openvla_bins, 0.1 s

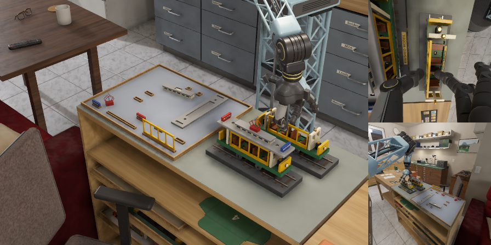R 343 -1 1674, 8 78 62, 69 -49 53, 23, tips 0 -25 176, 30 110 168, 0 21 178, -30 108 169. Camera 1957, -2 -82 -57

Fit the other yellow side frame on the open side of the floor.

125 116 120 128 128 128 51 128 129 127 128 130 127 128 128 128 128 132 125
